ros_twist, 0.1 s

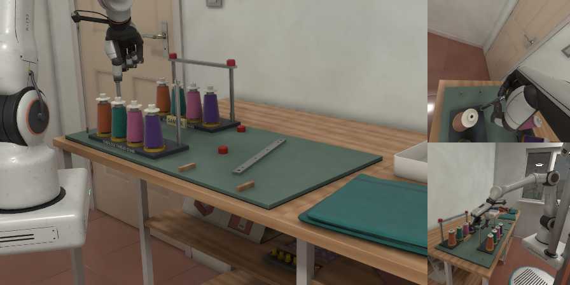R 273 553 168, 1 -1 -100, 7 100 -1, 4, tips 24 48 154, 26 86 156, 9 61 105, -14 57 94, -30 55 85. Base. Camera 281 -1173 466, 15 95 -28, 99 -17 -3

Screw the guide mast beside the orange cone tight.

twist: {linear: {x: -0.010, y: 0.005, z: 0.001}, angular: {x: 0.07, y: 0.01, z: 1.02}}
gripper: {position: 0.004}
thumb: {thumb_x: 0.000, thumb_y: 0.000, thumb_z: 0.000}
index: {index_x: 0.000, index_y: 0.000, index_z: 0.000}
middle: {middle_x: 0.000, middle_y: 0.000, middle_z: 0.000}
ring: {ring_x: 0.000, ring_y: 0.000, ring_z: 0.000}
little: {little_x: 0.000, little_y: 0.000, little_z: 0.000}
cmd_vel: {linear: {x: 0.000, y: 0.000}, angular: {z: 0.00}}
